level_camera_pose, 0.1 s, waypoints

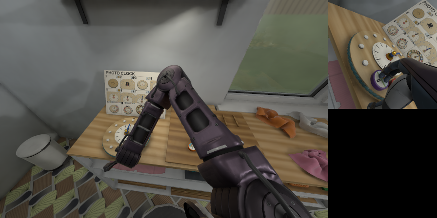R -160 508 248, -2 100 3, -37 -3 93, 50, tips 13 8 104, 20 70 105, 5 70 104, -8 33 55, -18 33 49. Base. Camera 556, 0 67 74, 100 0 0
R460627312498600503463497593050t500500500i500500500m500500500r500500500l500500500 B500500500

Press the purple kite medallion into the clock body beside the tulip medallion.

R460621312500600500462500592049i499501501m500499501
